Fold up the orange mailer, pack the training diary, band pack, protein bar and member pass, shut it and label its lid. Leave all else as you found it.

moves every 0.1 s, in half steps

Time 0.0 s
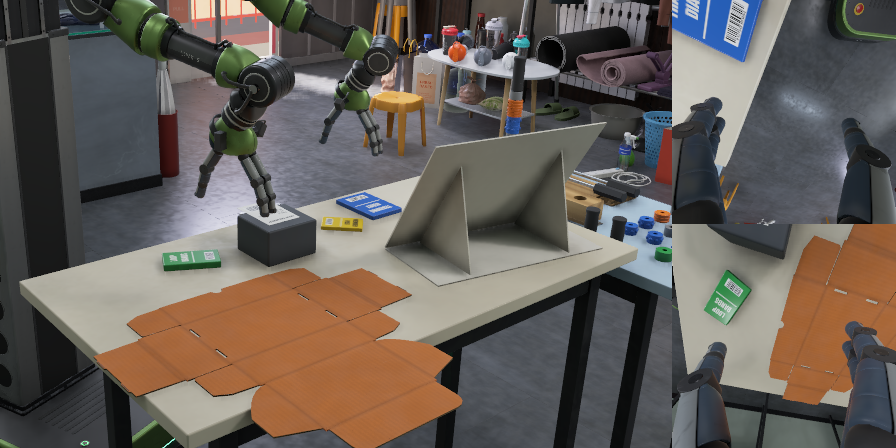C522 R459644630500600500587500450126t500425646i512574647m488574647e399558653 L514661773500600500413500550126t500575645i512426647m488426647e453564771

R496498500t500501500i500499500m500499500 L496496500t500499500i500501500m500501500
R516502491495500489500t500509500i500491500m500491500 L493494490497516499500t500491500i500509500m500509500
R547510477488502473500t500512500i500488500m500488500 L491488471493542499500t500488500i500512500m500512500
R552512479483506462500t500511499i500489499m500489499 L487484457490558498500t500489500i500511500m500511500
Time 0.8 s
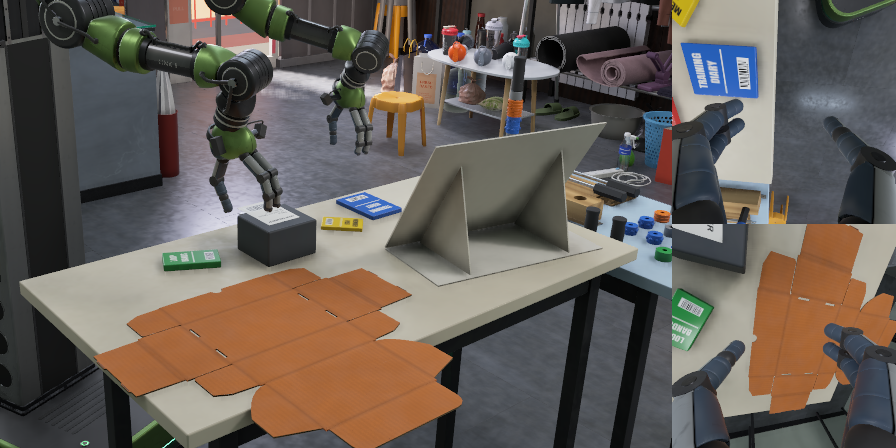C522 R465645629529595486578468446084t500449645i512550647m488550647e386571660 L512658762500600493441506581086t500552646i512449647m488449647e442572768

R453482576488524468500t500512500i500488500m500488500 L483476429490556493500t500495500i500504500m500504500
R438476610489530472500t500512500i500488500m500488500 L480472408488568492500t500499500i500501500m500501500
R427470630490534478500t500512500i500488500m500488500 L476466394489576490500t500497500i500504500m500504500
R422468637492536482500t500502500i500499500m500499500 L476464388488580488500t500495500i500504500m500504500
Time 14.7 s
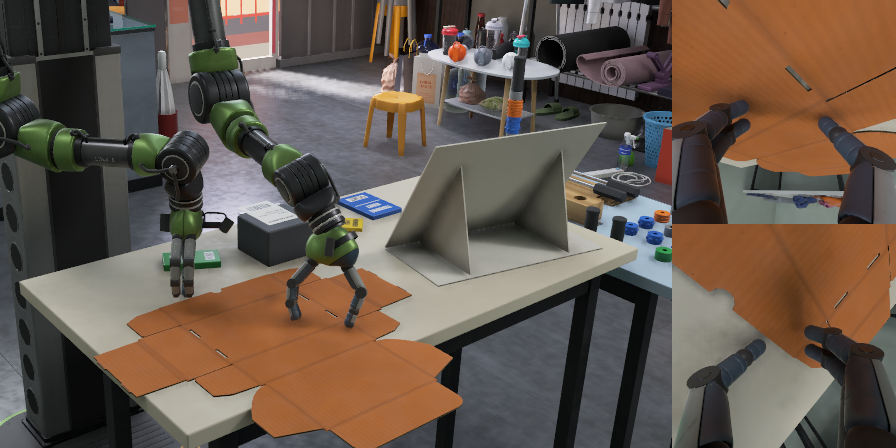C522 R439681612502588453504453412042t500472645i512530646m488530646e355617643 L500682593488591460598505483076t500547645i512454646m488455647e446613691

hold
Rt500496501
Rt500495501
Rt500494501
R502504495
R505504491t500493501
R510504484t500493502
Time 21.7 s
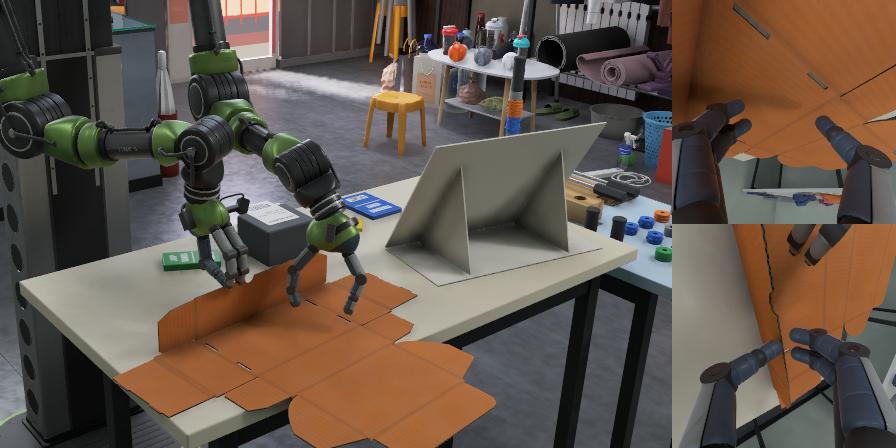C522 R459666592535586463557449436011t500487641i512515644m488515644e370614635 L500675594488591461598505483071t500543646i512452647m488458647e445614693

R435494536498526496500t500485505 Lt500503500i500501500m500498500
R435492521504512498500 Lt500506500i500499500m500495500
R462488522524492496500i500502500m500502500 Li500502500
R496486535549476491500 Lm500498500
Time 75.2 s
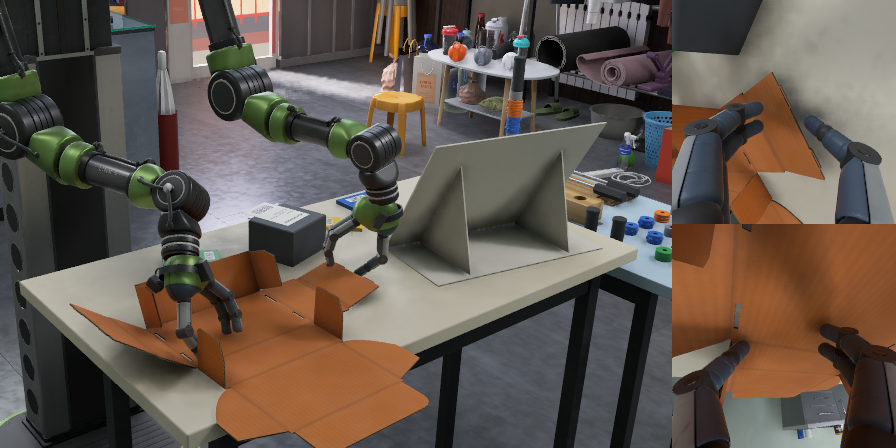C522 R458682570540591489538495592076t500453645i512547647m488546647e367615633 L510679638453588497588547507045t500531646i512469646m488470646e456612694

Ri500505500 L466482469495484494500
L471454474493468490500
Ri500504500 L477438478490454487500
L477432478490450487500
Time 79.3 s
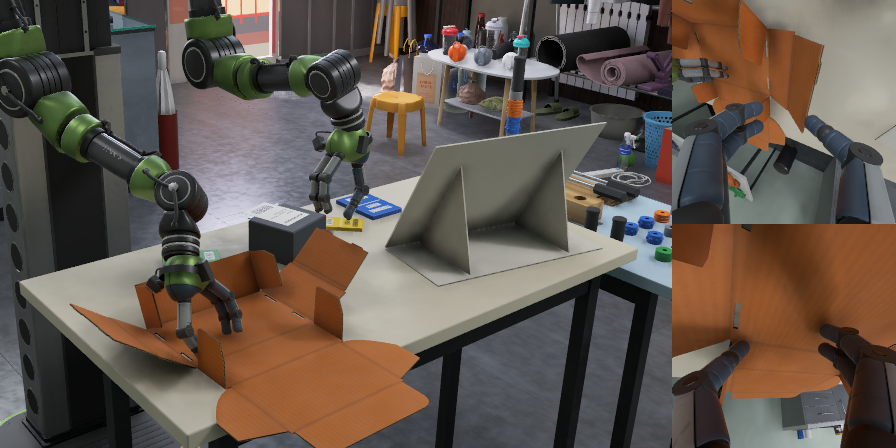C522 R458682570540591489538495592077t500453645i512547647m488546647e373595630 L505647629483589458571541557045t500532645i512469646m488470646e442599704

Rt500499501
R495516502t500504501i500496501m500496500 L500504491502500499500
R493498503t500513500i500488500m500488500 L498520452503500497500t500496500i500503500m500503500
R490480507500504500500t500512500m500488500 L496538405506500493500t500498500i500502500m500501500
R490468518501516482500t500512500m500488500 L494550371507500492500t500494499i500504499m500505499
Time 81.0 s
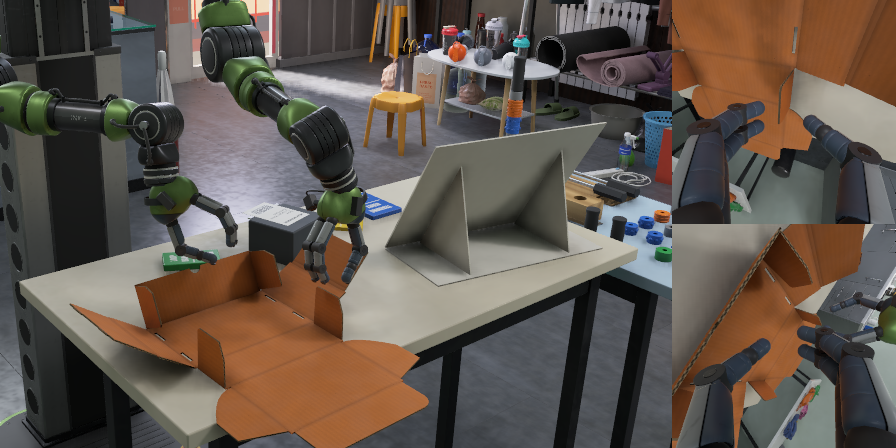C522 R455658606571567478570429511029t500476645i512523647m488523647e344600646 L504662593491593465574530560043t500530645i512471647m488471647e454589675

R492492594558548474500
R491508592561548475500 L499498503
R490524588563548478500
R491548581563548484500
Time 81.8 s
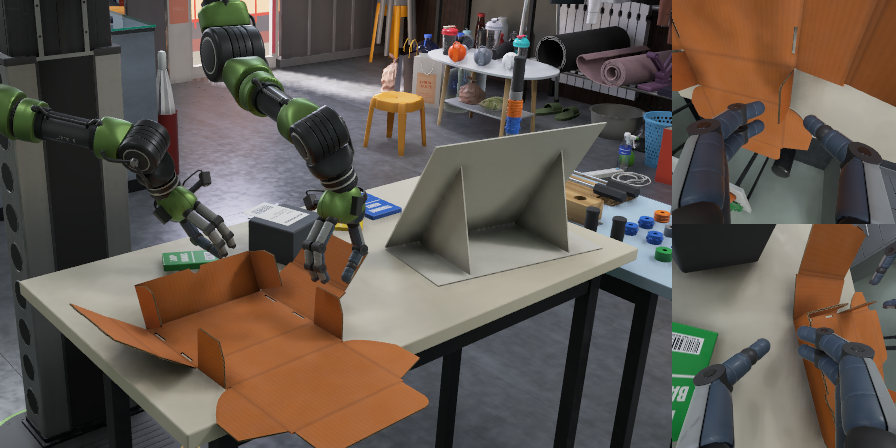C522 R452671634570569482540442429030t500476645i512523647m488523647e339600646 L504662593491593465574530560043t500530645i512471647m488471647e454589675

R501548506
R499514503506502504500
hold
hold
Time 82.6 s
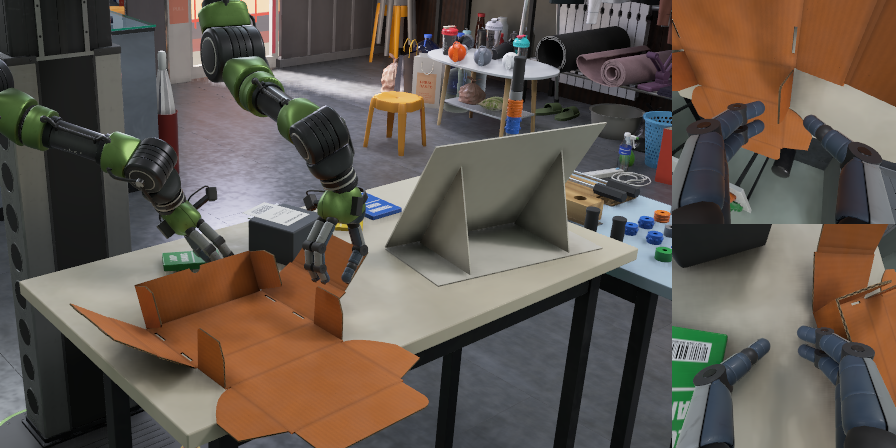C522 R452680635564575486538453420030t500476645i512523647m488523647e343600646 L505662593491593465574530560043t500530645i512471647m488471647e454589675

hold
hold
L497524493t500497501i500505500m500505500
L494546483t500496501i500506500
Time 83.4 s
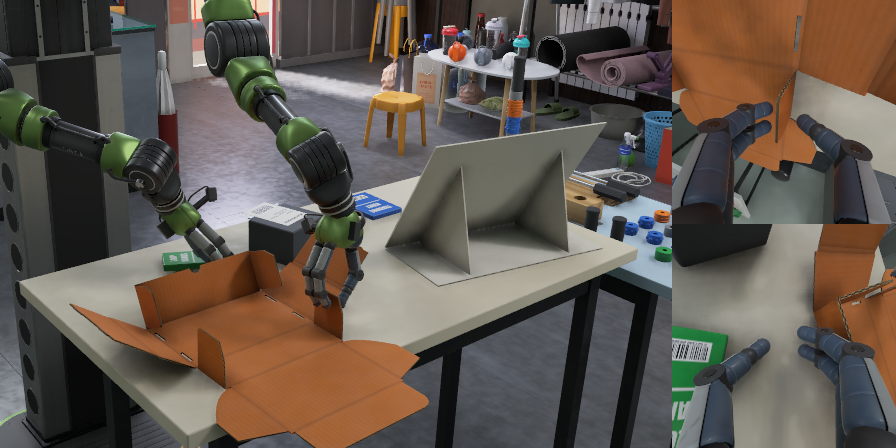C522 R452680635564575486538453420030t500476645i512523647m488523647e343600646 L504672589490593465574530560025t500522646i512480647m488480647e457585669

Lt500494500i500506500m500506500
Lt500494500i500506500m500506500
Lt500495500i500506500m500506500
Lt500494500i500506500m500506500
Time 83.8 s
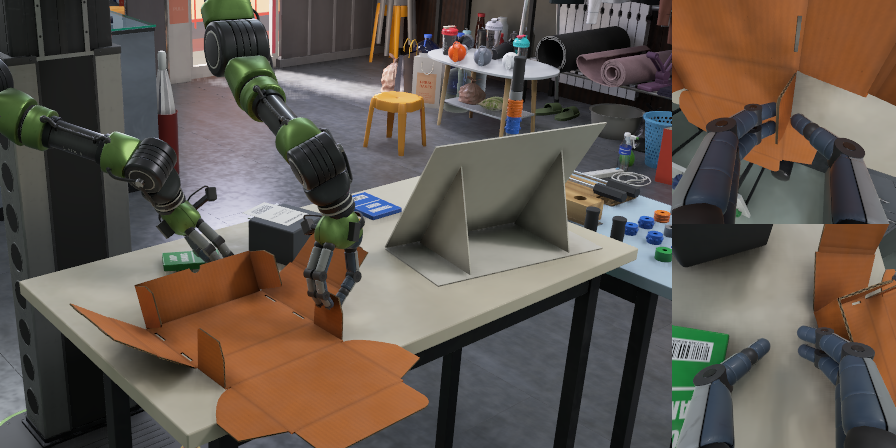C522 R452680635564575486538453420030t500476645i512523647m488523647e343600646 L504672589491593465574530560012t500515646i512487647m488487647e457584669

Lt500494500i500506500m500506500
Lt500494500i500506500m500506500
Lt500494500i500506500m500506500
Lt500494500
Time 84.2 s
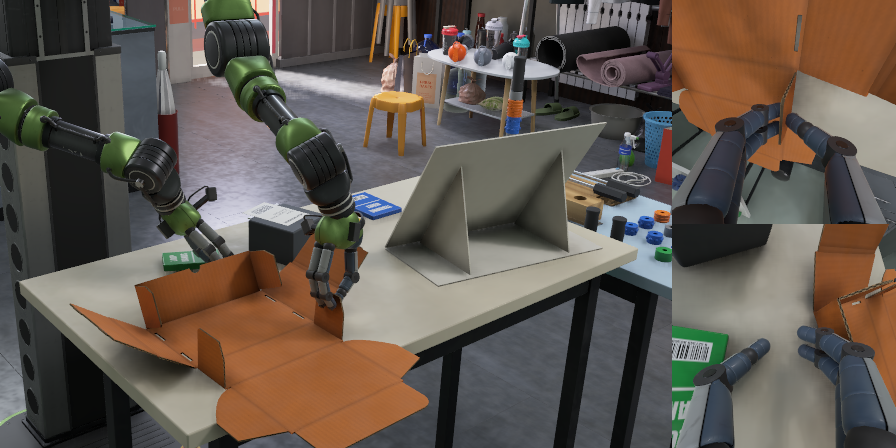C522 R452680635564575486538453420030t500476645i512523647m488523647e343600646 L504672589491593465574530560000t500510646i512493648m488492648e457584669

Lt500491495i500507496m500507496
Lt500483490i500514492m500514492
Lt500477485i500519489m500519489
Lt500478487
hold
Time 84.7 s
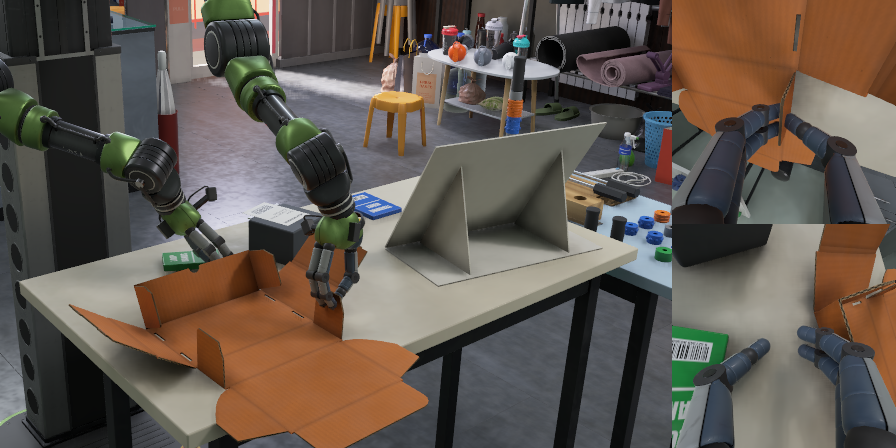C522 R452680635564575486538453420030t500476645i512523647m488523647e343600646 L504672589491593465574530560000t500508644i512494646m488493646e457584669

L497496503
L497496503
hold
hold
hold
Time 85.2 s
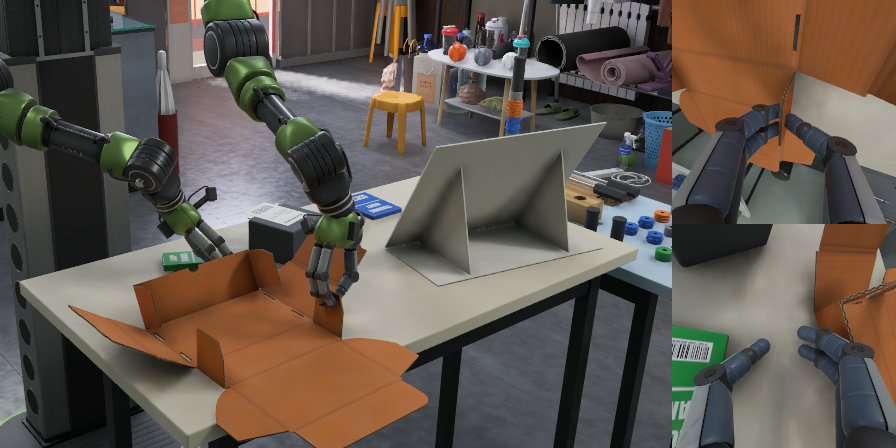C522 R452680635564575486538453420030t500476645i512523647m488523647e343600646 L504672589491593465574530560000t500507644i512494646m488493646e456585669

R515500484490508492500 L498498501
R532502468481514482500 L496498500
R543504459474518477500
R541502459474518477500 L495496502
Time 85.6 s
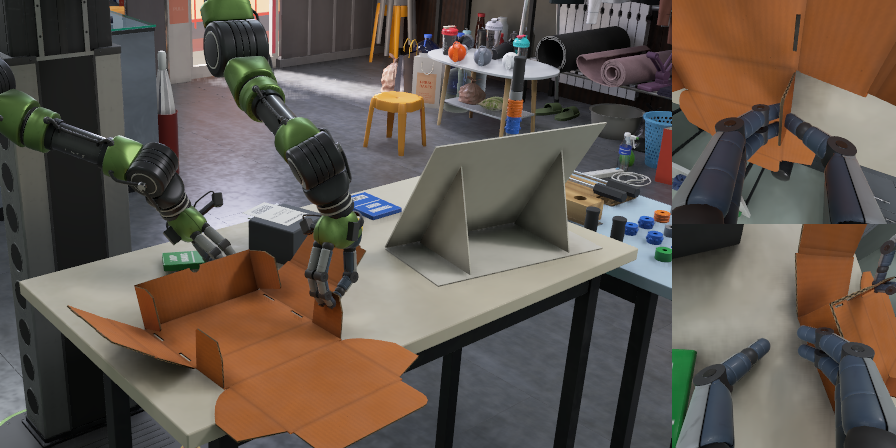C522 R457680630569567474527442423030t500476645i512523647m488523647e344600645 L503672589491593465574530560000t500507644i512494646m488493646e456585669

R530500469478516481500 L490490511496500495500
R521498479483510486500 L481486522490500493500
R511498491490506492500 L473484532486500489500
L468484536486500489500
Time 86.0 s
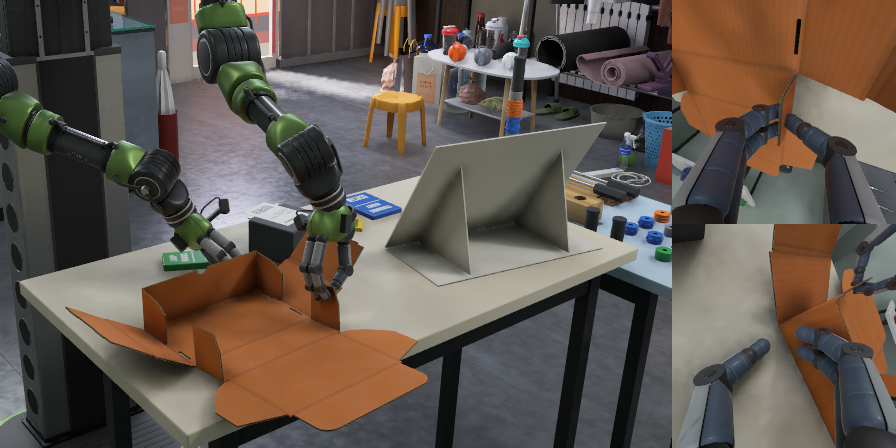C522 R461680626572558463517433427027t500476645i512520646m488520646e345600645 L501670592495591460575530559000t500508644i512494647m488493646e452589676

L465490540486502489500
Ri500504501m500504501 L464496541486502489500
Ri500506502m500505501 L464504543487500491500
Ri500507502m500506501 L464510543489500490500
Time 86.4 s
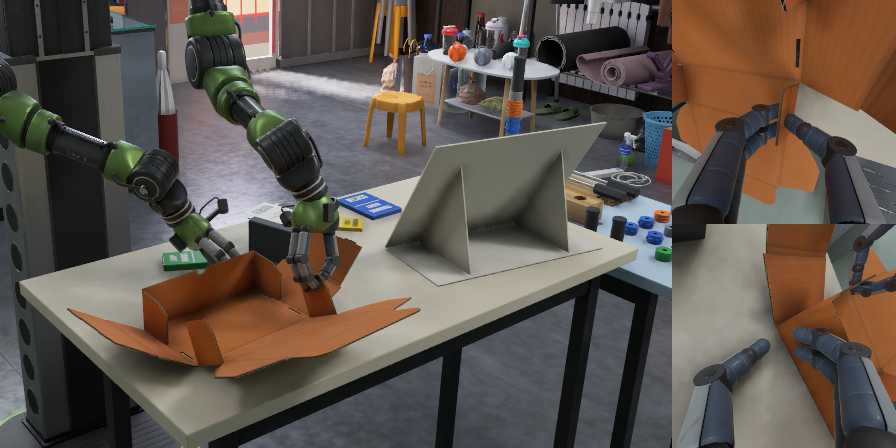C522 R460680626573558463516433428025t500476645i512518645m488519646e345600645 L496669597501588453578529556000t500507644i512493647m488493646e444596689

Ri500508502m500507501 L464514543487500491500t500479488i500520489
Ri500509503m500508502 L464520541487500491500
Ri500510503m500509503 L465526540487500491500
Ri500511503m500509503 L466534537489500490500
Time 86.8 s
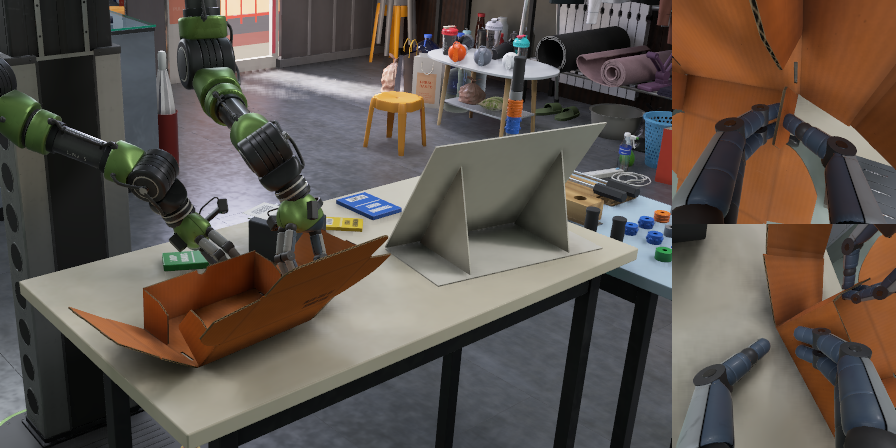C522 R460680627573558463517433428027t500476645i512520646m488520646e345600645 L491671603508583444580528553000t500506643i512493647m488493646e438599699

Ri500511502m500510502 L470540536489502490500t500481490i500521488m500520491
Ri500511503 L475546531490502492500
Ri500510502 L481550526493500494500
Rm500506501 L487546519t500483492i500523487m500521490
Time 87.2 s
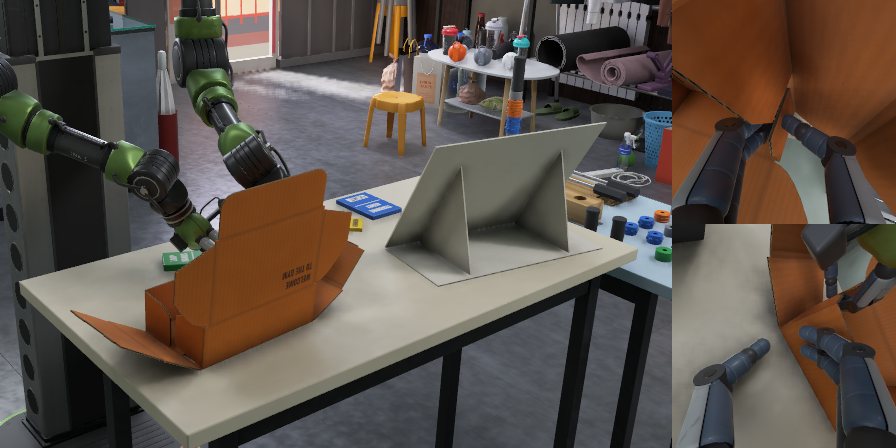C522 R461680626573558463516433428033t500476645i512525647m488526647e346600645 L487677607513578439581527551000t500505642i512492648m488492647e435600707

Rm500504501 L491534513
Rm500501500
Ri500505501 Lt500485493m500522489
Ri500504501m500499500
Rm500498500
R495498498t500494501i500509501m500503500
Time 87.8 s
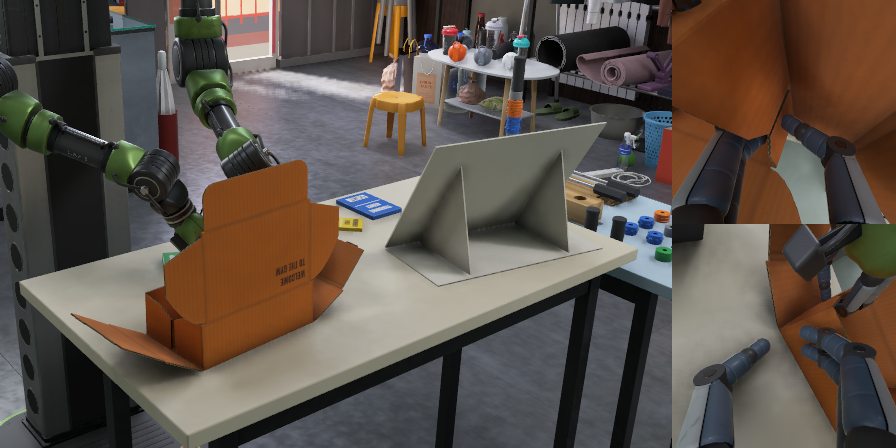C522 R461680626573558463516433428033t500476645i512525647m488526647e346600645 L487678607513577438581527551000t500505642i512492648m488492647e435600707

R452500502t500486500i500520499m500511499 L497506503i500524486m500522488
R408498500t500477500i500531498m500519499 L498498501
R381476479t500466499i500539496m500524500 L498496501
R378446450t500462498i500534494m500520500
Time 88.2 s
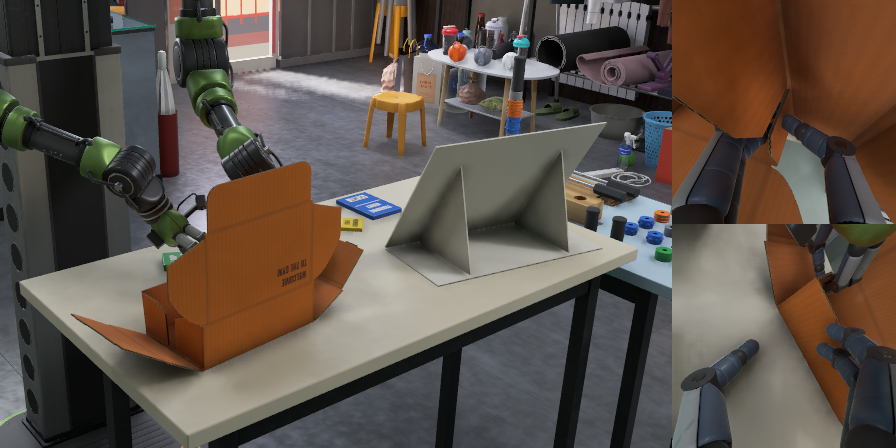C522 R451678625573557463516433428068t500463645i512553646m488544647e335600647 L487677607513578439581527552000t500505643i512492648m488492647e435600707

R383412417t500463496i500510499
R390394394498498505500t500474494i500494501 Lt500486493i500525485m500522488
R413414386492482517500t500499500i500488503
R434452385485466531500t500512503i500491502
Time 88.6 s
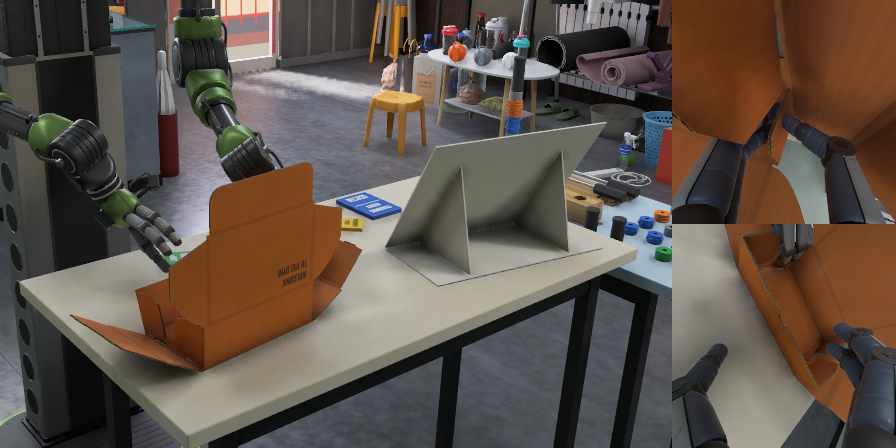C522 R432663609572560465520433428113t500428642i512561645m488556647e324597658 L487677607513578439581527552000t500505643i512492648m488492647e435600707

R449484378482454539500t500514504
R451496368482452539500t500509502
R449500363484452538500 L498504501t500486494
R446502362487452534500
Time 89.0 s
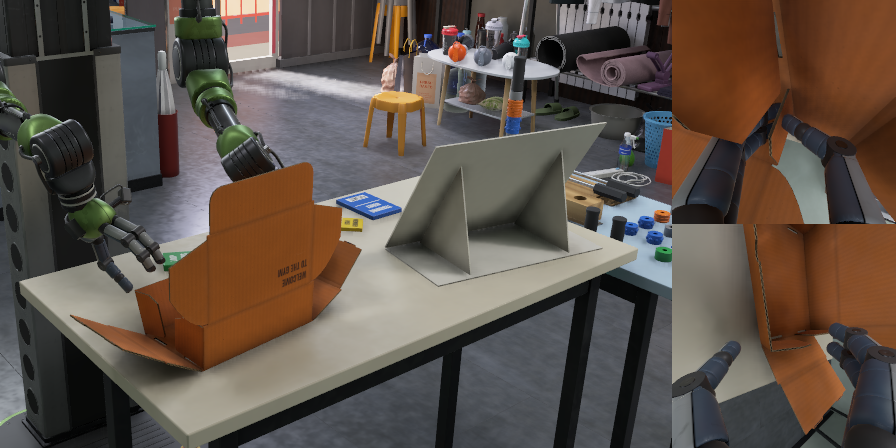C522 R424662587567571478552434446097t500442645i512556646m488556647e338600654 L487677607513578439581527552000t500505643i512492647m488492647e434600707

R446504362488452532500
R446504362489452529500
R446506362490452526500
R444508363491450524500
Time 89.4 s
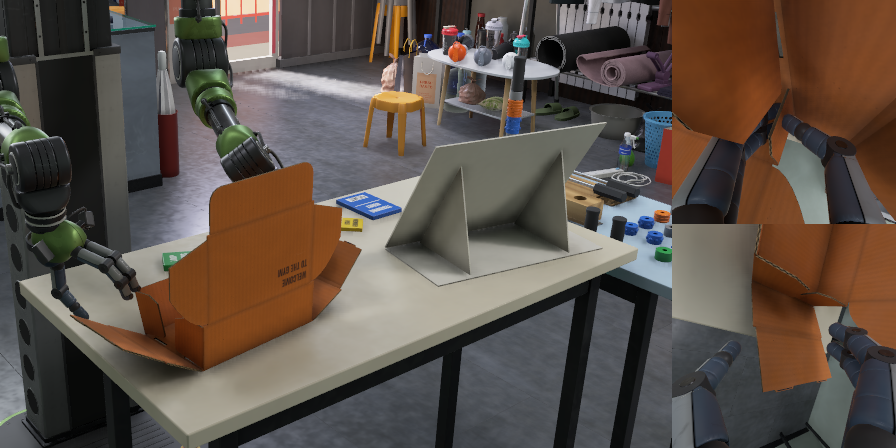C522 R414663561558581492577442472097t500442645i512556646m488556647e351600637 L487677607513578439581527552000t500505643i512492647m488492647e434600707

R444510363493448523500 Lt500487495m500523488
R445514365495446522500
R444522367496442520500
R446528382497440517500
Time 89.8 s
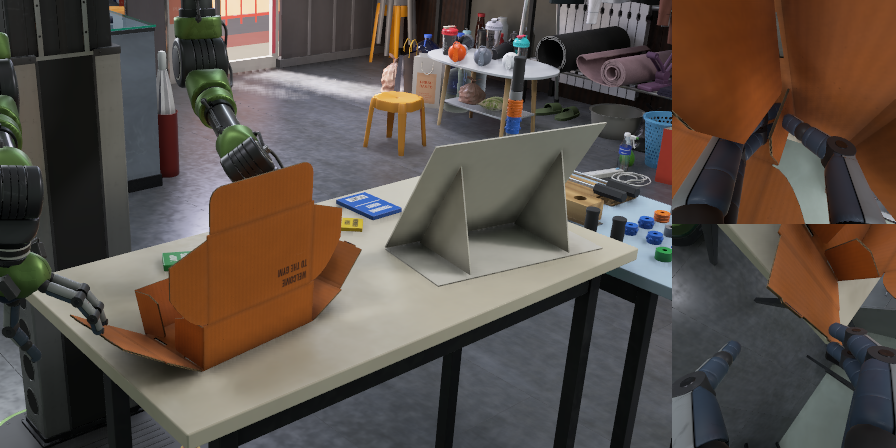C522 R405667538549587507587451501097t500442645i512556646m488556647e359594615 L487677607513578439581527552000t500505643i512492647m488492647e434600707

R461522419497456512500 Li500526484
R477510460497476508500
hold
hold
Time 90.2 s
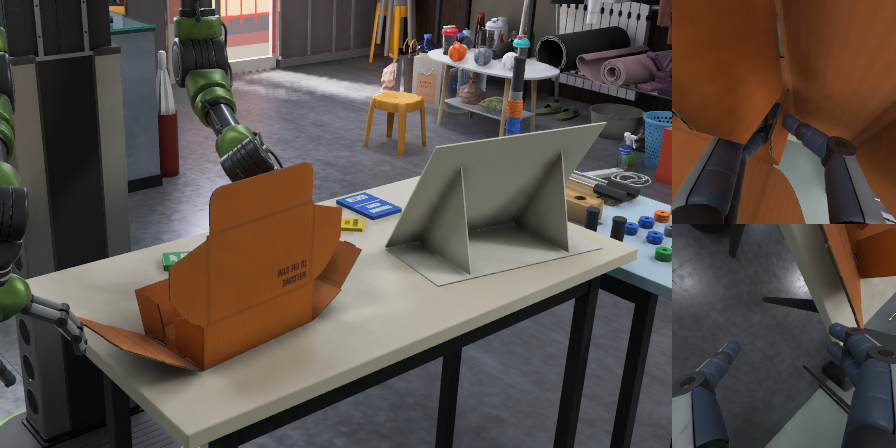C522 R401669530543589513588455515097t500442645i512556646m488556647e362589604 L487677607513578439581527552000t500506643i512492647m488492647e434600708

hold
hold
hold
R509530505500498500500t500493500i500508500m500508500
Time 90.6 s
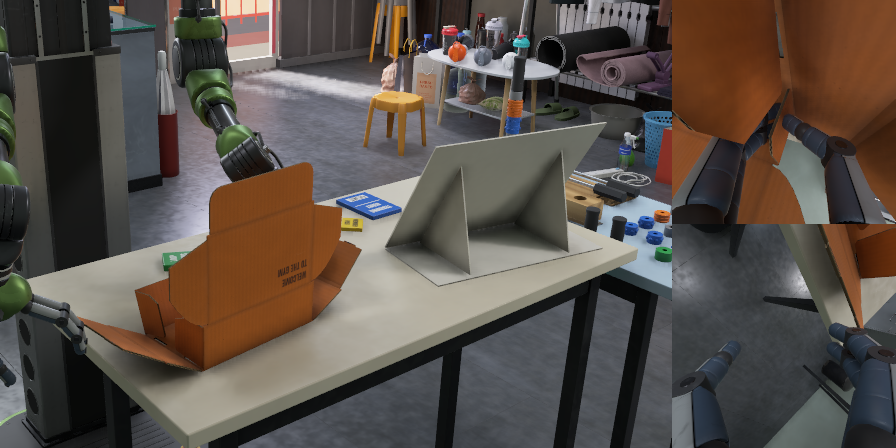C522 R401669530543589512588455515097t500442645i512556646m488556647e362589604 L487677607513578439581527552000t500506643i512492647m488492647e434600708

R518552516502500499500 Lt500488495m500523487
R533534549505512498500t500494500
R542490582511528495500
R549454607513540494500
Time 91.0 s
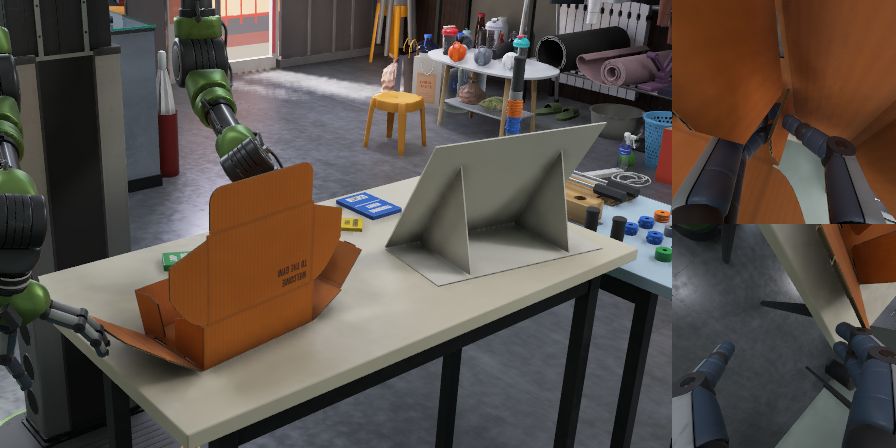C522 R407673538546588512588453505112t500435646i512564647m488563647e363590607 L487677607513578439581527552000t500505643i512492647m488492647e434600708

R550442616515544493500
R547452617516548491500
R541466615517554490500 Lt500488496i500527483
R536478613519558489500
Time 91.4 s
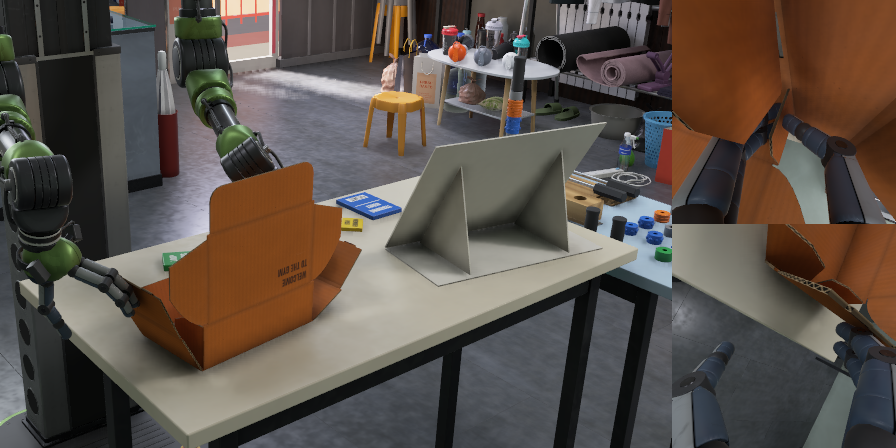C522 R415665558552585504583450475112t500435646i512564647m488564647e358597623 L487677607513578439581527552000t500506643i512493647m488492647e434600707

R536482609519558489500
R543490595521556488500
R551498578522556486500
R557502567524554485500
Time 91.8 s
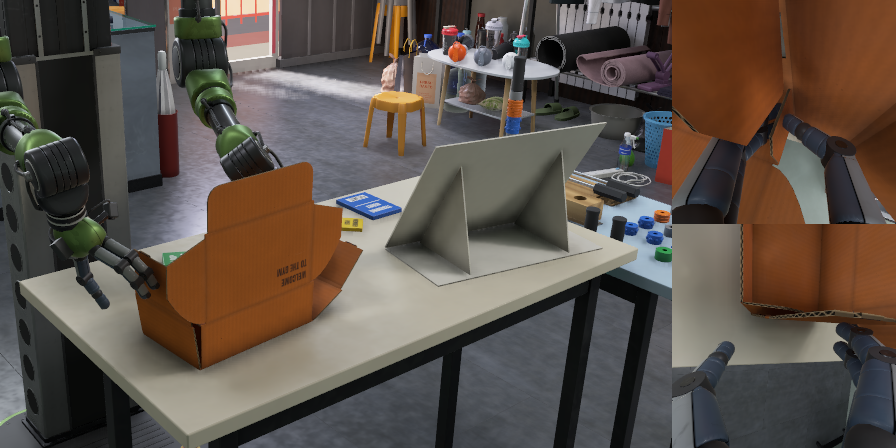C522 R421664572557582496569450447112t500435646i512564647m488564647e353600635 L487677607513578439581527552000t500506643i512493647m488492647e434600707

R555504558521552484500
R539502542515536489500
R519502522508518494500
hold
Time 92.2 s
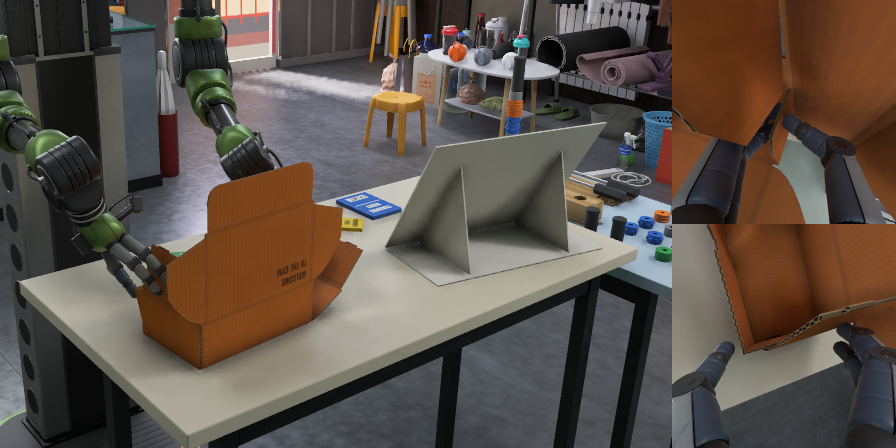C522 R428664580561579490550452428112t500435646i512564646m488564647e350600640 L487677607513578439581527552000t500506643i512493647m488492647e434600707

hold
hold
R507498501497498499500t500508500i500491500m500492500
R512496503494496501500t500512500i500487500m500489500
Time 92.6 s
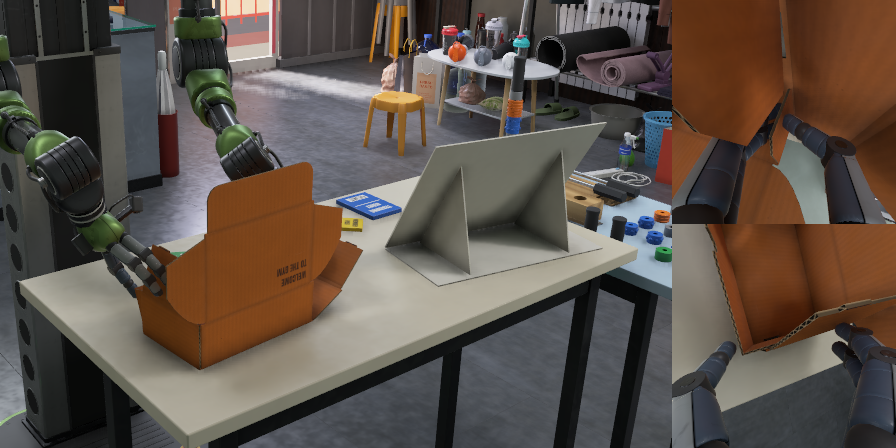C522 R429664580561578490549452428104t500439646i512561646m488559647e350600639 L487677607513578439581527552000t500506643i512493647m488492647e434600707

R515496504491496500500t500512500i500487500m500489500
R515496504491494500500t500501500i500487501m500489500 Li500527482
R514496502491494500500t500507501i500493502m500496501
R514494502491494500500t500517501i500487502m500491501
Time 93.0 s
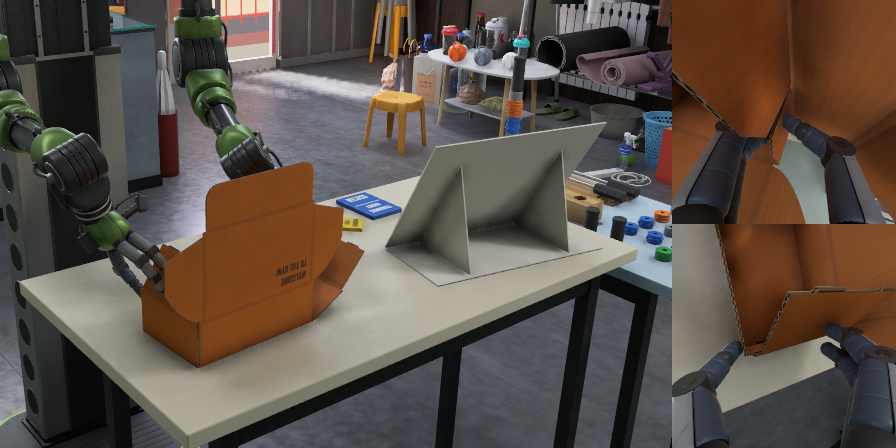C522 R431663580562578487551448431087t500447646i512552647m488549647e350600640 L487677607513578439581527552000t500506644i512493647m488493647e434600707

R517494503489494500500t500527499i500483500m500486500
R517496503489494500500t500520499i500485500m500488500
R515496504489494500500t500519496i500480498m500485498
R515498504492494501500t500514496i500481497m500487497
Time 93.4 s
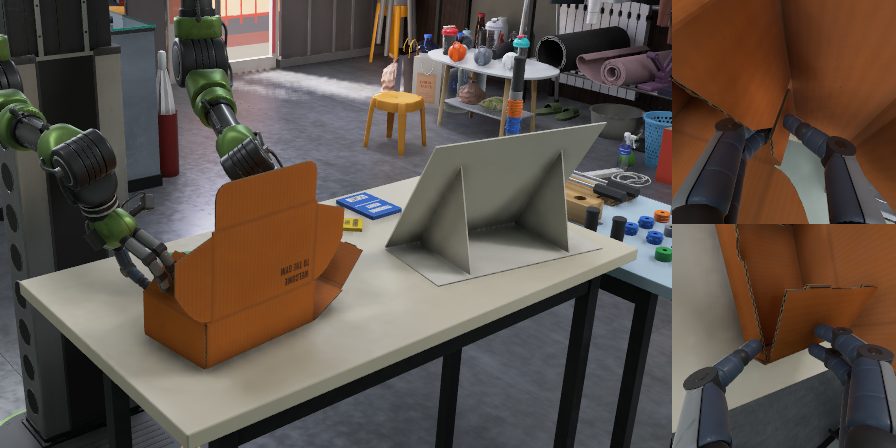C522 R434663580562577484553444436050t500469644i512538647m488532646e350600640 L487677607513578439581527552000t500506644i512493647m488493647e434600707

R516502506493484510500t500509498i500485498m500491498
R515508509495476518500t500503501i500492500m500497500
R517512512498468525500
R517516514499466527500m500499501 Lt500487495i500528481
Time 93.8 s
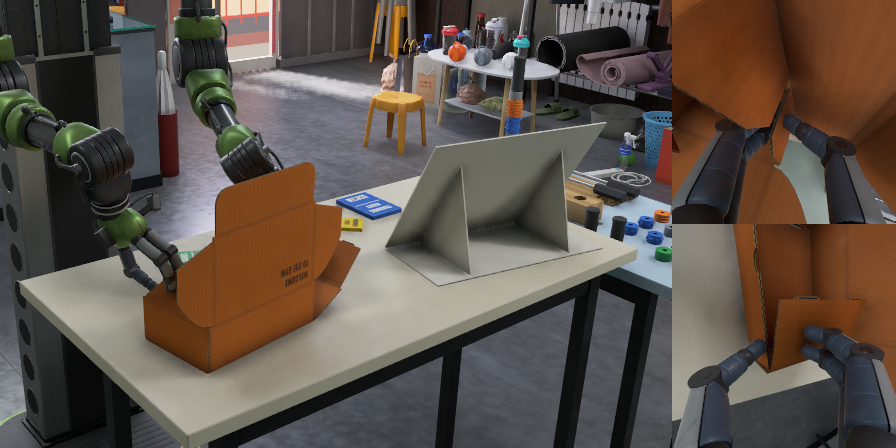C522 R436664581556582491566449446039t500472645i512530646m488527646e354600637 L487677607513578439581527552000t500506644i512493647m488493647e434600707

R516518510501470526500i500496500
R511518506504476524500t500501500i500497500m500500501
R510520502508480523500t500499500i500499500m500501500
R510522502510482522500i500501500
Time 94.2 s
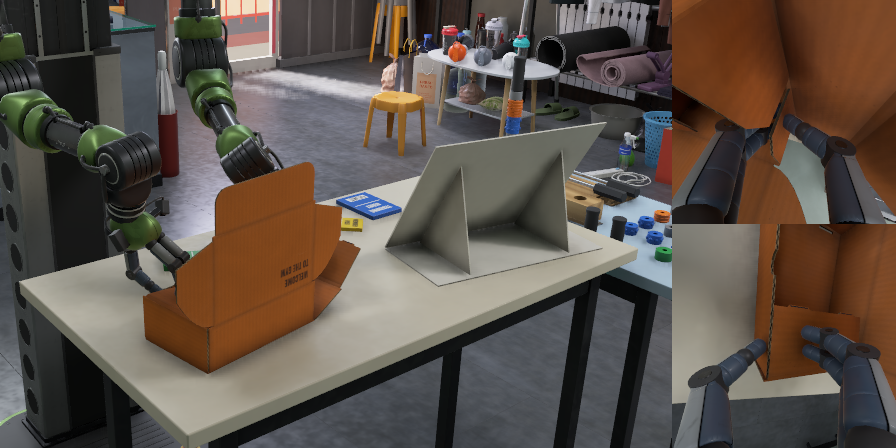C522 R438667583545589500580460455039t500471645i512527646m488528646e361598632 L487677607513578439581527552000t500506644i512493647m488493647e434600707

hold
R503512501504494509500m500500501
Rt500500501i500501500m500500501
hold
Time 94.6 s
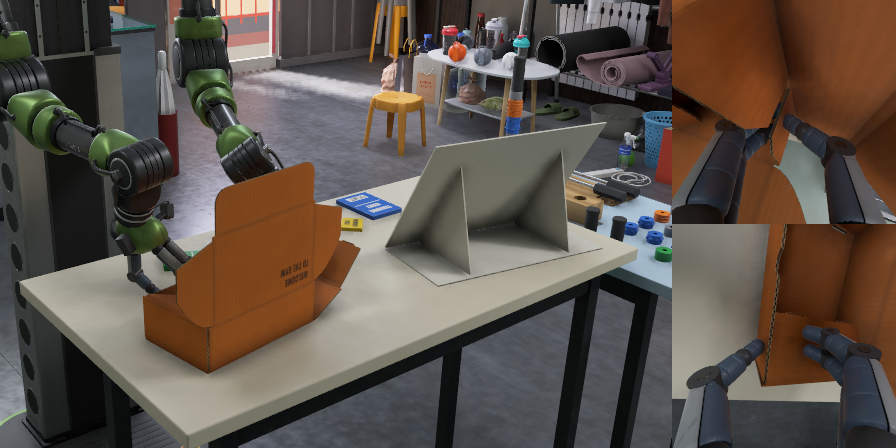C522 R438668583540591503583465458042t500470645i512528646m488529646e365597629 L487677607513578439581527552000t500506644i512493647m488493647e434600707

hold
R496500500
R491498500
R488500499
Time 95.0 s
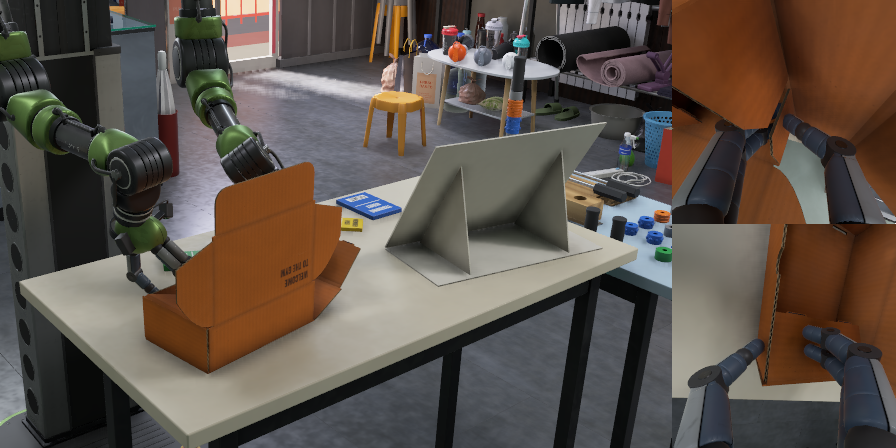C522 R438668583540591503583465458043t500469646i512528646m488530646e365597629 L487677607513578439581527552000t500506644i512493647m488493647e434600707

R489502500
R488504503
R489504505m500498500
R489504505
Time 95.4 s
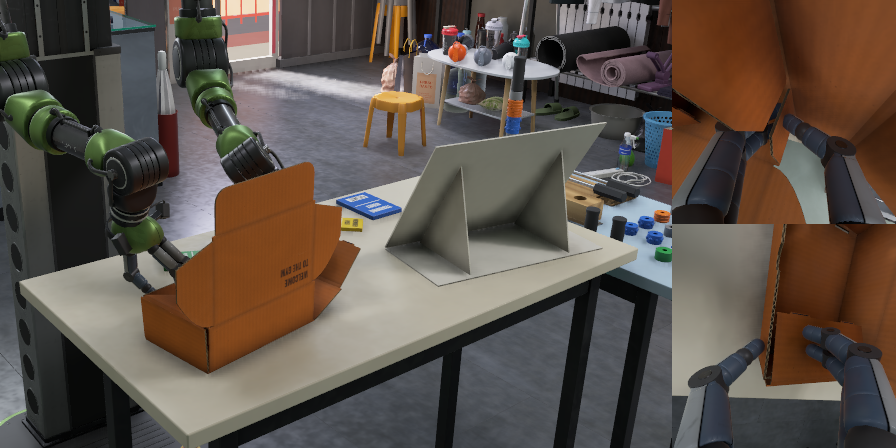C522 R436668583540591503583465458043t500470646i512528646m488532647e364597629 L487677607513578439581527552000t500506644i512493647m488493647e434600707

R489504505501498502500
R487506501498492501500
R485508496492480501500
R484510485482458499500t500484500i500517501m500513500
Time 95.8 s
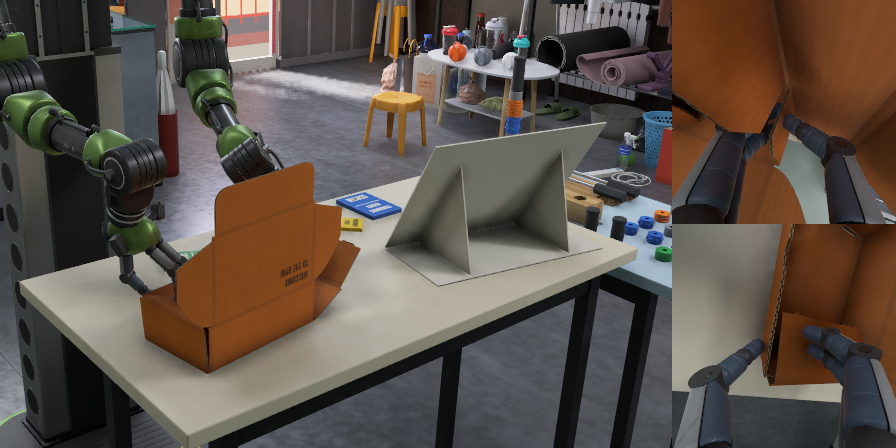C522 R435669583540591504585464462044t500470646i512528646m488533647e363597630 L487677607513578439581527552000t500506644i512493647m488493647e434600707

R486510474473436499500t500492499i500508500m500504499
R491510465464418499500t500487499i500513500m500512499 Lm500523486
R497508460460410499500i500508499m500509499
R510504454457406498500t500494500i500507500m500509500
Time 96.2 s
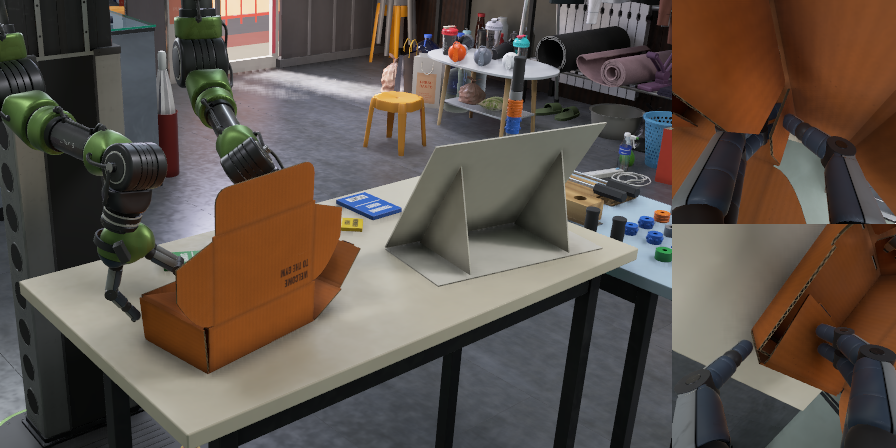C522 R434670577540592504590460516073t500455645i512544647m488547646e362598632 L487677607513578439581527552000t500506644i512493647m488493647e434600707

R522500451457404498500t500497500m500506500
R532494450457406498500m500502500
R536490453459412497500m500498500
R527490468471440498500m500496500
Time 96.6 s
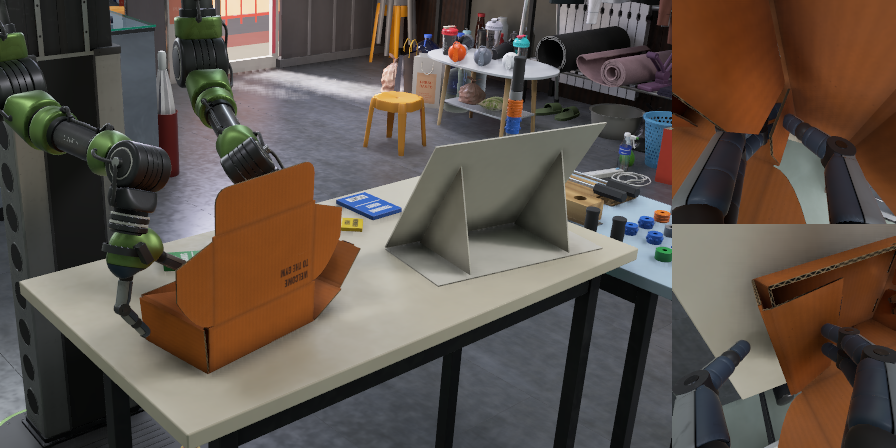C522 R439669568540592505565468569078t500453645i512548647m488549646e362598632 L487677607513578439581527552000t500506644i512493647m488493647e434600707

hold
Ri500497500
hold
Ri500496500
R499500503500500500500t500505500i500495500m500495500
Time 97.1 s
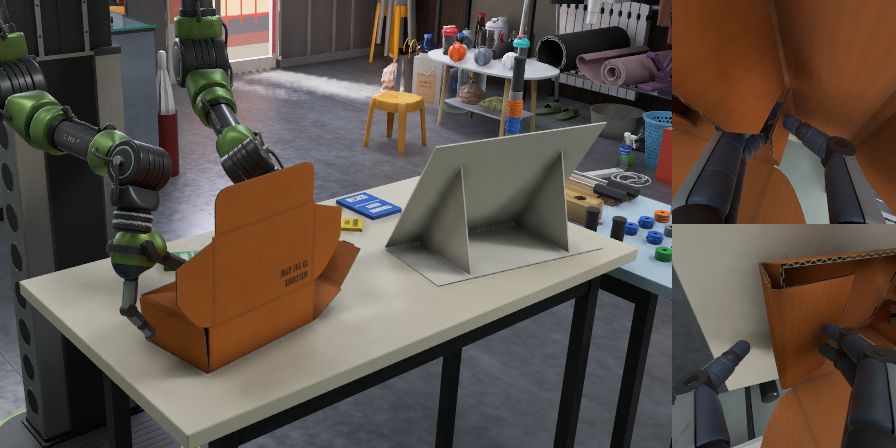C522 R440669567540592504560471575077t500453645i512548647m488546646e362598632 L487677607513578439581527552000t500506644i512493647m488493647e434600707

R502502505498500501500
R507504510496500502500t500505500i500495500m500494500
R508506514495500504500t500505500i500499500m500495500
R510506517495500504500t500505500i500501500m500495500
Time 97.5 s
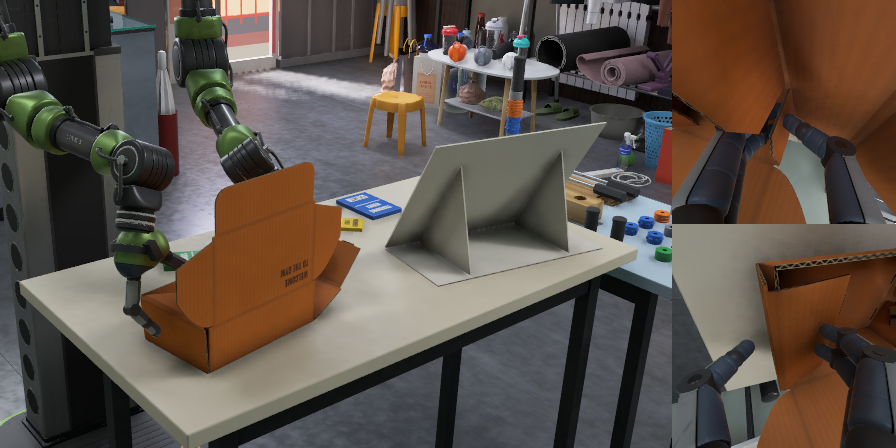C522 R441669568539592503560472575068t500458645i512546646m488541646e363598632 L487677607513578439581527552000t500506644i512493647m488493647e434600707

R510506517495500504500t500505500m500495500
R510506517495502504500t500505500m500495500
R510506517495502504500t500505500m500500501
R509510516494502505500t500505500
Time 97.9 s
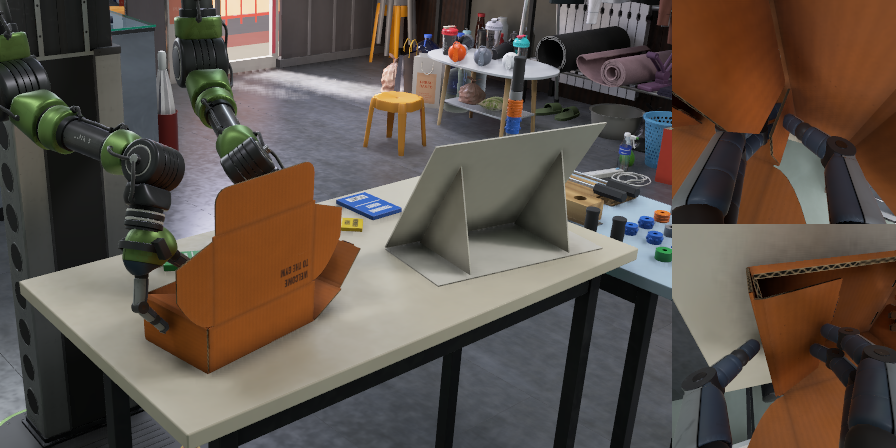C522 R443670571536593500561476575060t500465645i512547646m488536646e364598633 L487677607513578439581527552000t500506644i512493647m488493647e434600707

R508524512486502513500t500505500m500501500
R505540506477504522500i500496500m500496499
R504550505473504523500t500506499i500495500m500494499
R503548501475504522500t500507499i500495500
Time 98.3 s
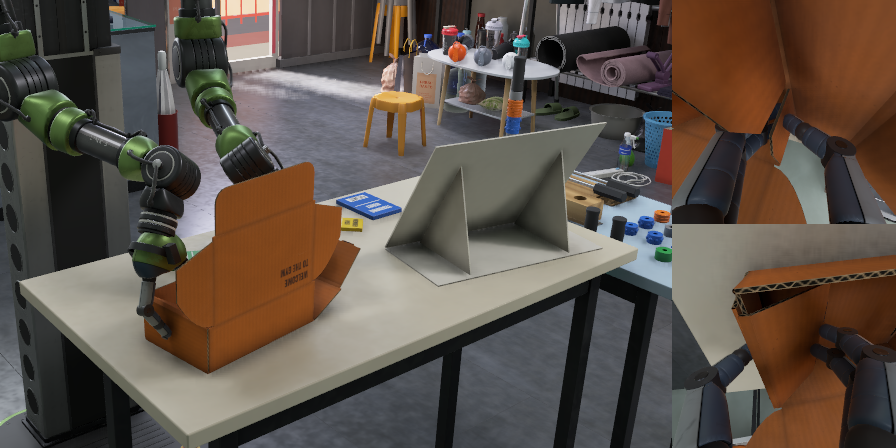C522 R444676572527596489565490576057t500466645i512545646m488536646e368597633 L487677607513578439581527552000t500506644i512493647m488493647e434600707

R500536500t500508498i500495500m500495500
R497524497t500509498i500495500m500495500
R497516497t500510498i500495500m500494500
R494512496503500497500t500510499i500495500m500494500
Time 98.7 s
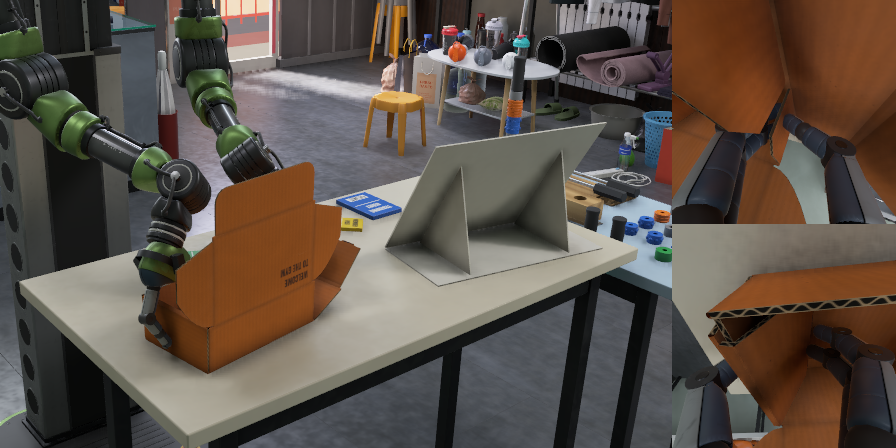C522 R443680571521596482566499575048t500470644i512540646m488531646e371596632 L487677607513578439581527552000t500506644i512493647m488493647e434600707

R494508496506498495500t500511499i500494500m500494500
R494506496511498491500t500511498i500494499m500493499
R494504496515498489500t500512498i500494499m500491499
R494502496516498486500t500512497i500494499m500489498
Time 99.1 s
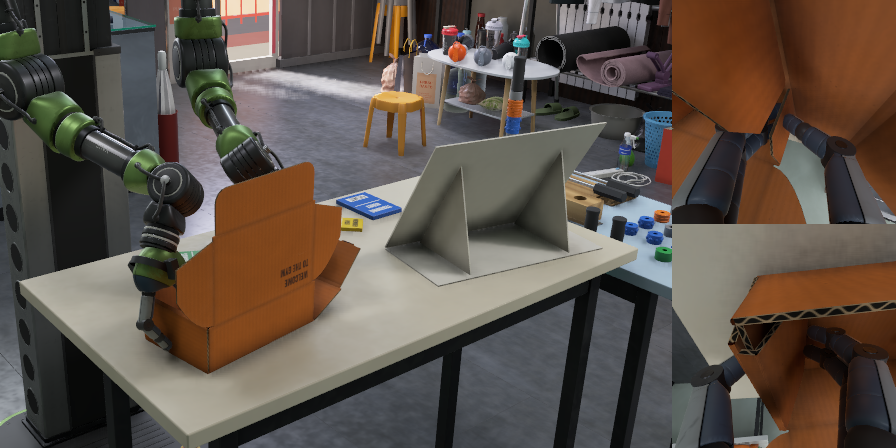C522 R442681570525596486565495576038t500476644i512533646m488528646e370596631 L487677607513578439581527552000t500506644i512493647m488493647e434600707

R495502498514496487500t500512497i500494499m500489498
R497500497512496488500t500512497i500494500m500489498
Rt500512497i500494499m500489497
R500500500t500512497i500494499m500489497
